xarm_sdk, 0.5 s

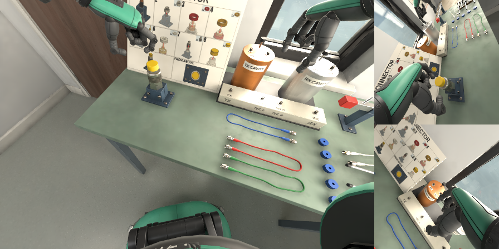R 455 -336 228, 1 1 -100, 100 -9 1, 45, tips 15 6 124, 15 87 125, 6 44 74, -10 40 66, -22 39 59. L 574 48 185, 5 -3 -100, 0 100 -3, 29, tips 16 -16 107, 16 -77 107, 6 -43 70, -10 -42 60, -22 -41 54. Base. Camera 182 -16 419, 52 -13 -84, -17 -98 4
right.set_servo_cartesian([455.4, -336.1, 228.2, 179.6, -0.6, 85.0])
right.set_gripper_position(395)
right.move_thumb(14.8, 6.0, 124.0)
right.move_index(15.0, 87.3, 125.3)
right.move_middle(6.5, 44.0, 73.7)
right.move_ring(-9.8, 40.2, 65.9)
right.move_little(-21.6, 38.7, 59.2)
left.set_servo_cartesian([573.5, 48.3, 185.2, -178.4, 3.0, 180.0])
left.set_gripper_position(255)
left.move_thumb(16.2, -16.2, 107.3)
left.move_index(16.3, -76.9, 107.1)
left.move_middle(6.2, -43.0, 69.5)
left.move_ring(-10.2, -41.8, 59.7)
left.move_little(-22.4, -41.1, 54.3)
base.move(0.0, 0.0, 0.0)

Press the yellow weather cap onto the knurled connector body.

right.set_servo_cartesian([455.5, -335.6, 228.5, 179.6, -0.5, 85.0])
right.set_gripper_position(394)
right.move_thumb(15.1, 6.3, 123.8)
right.move_index(15.4, 87.7, 125.4)
right.move_middle(6.5, 43.1, 73.2)
right.move_ring(-9.8, 40.2, 66.1)
right.move_little(-21.0, 38.8, 58.6)
left.set_servo_cartesian([546.4, 138.2, 208.7, -178.4, 2.7, 179.9])
left.set_gripper_position(260)
left.move_thumb(16.1, -16.2, 107.5)
left.move_index(16.2, -76.6, 107.3)
left.move_middle(6.2, -43.2, 74.1)
left.move_ring(-10.2, -40.2, 65.2)
left.move_little(-21.8, -39.7, 59.3)
base.move(0.0, 0.1, 0.0)
